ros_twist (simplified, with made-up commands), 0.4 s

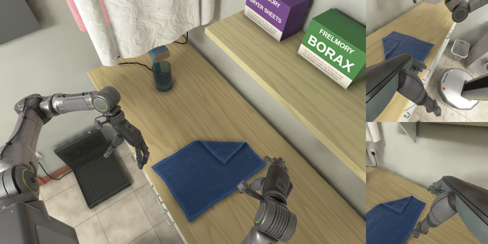R 709 39 234, -2 47 -88, 95 27 12, 114, tips 18 -13 147, 25 124 148, 5 125 149, -15 125 145, -33 123 122. L 353 357 146, -51 -19 -84, -71 64 29, 114, tips 18 13 147, 25 -124 148, 5 -124 149, -15 -125 145, -33 -123 122. Camera 384 -138 1048, 23 49 -84, 87 -49 -5

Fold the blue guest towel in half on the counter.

right_twist: {linear: {x: 0.000, y: 0.000, z: 0.000}, angular: {x: 0.00, y: 0.00, z: 0.00}}
right_gripper: {position: 0.114}
right_thumb: {thumb_x: 0.000, thumb_y: 0.000, thumb_z: 0.000}
right_index: {index_x: 0.000, index_y: 0.000, index_z: 0.000}
right_middle: {middle_x: 0.000, middle_y: 0.000, middle_z: 0.000}
right_ring: {ring_x: 0.000, ring_y: 0.000, ring_z: 0.000}
right_little: {little_x: 0.000, little_y: 0.000, little_z: 0.000}
left_twist: {linear: {x: 0.000, y: 0.000, z: 0.000}, angular: {x: 0.00, y: 0.00, z: 0.00}}
left_gripper: {position: 0.087}
left_thumb: {thumb_x: 0.000, thumb_y: 0.000, thumb_z: 0.000}
left_index: {index_x: -0.016, index_y: 0.000, index_z: 0.000}
left_middle: {middle_x: 0.005, middle_y: 0.174, middle_z: -0.100}
left_ring: {ring_x: 0.005, ring_y: 0.176, ring_z: -0.069}
left_little: {little_x: 0.015, little_y: 0.136, little_z: 0.006}
